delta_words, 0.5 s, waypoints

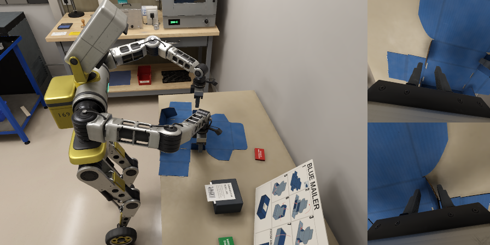R 87 915 805, 0 100 0, -5 0 -100, 42. L 77 816 1043, -5 100 0, -6 0 -100, 32. Base. Camera 945, 0 68 73, 100 0 0

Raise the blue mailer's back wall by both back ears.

R right 1 down 4 away 2 cw 1 close 40 L right 0 B500500500
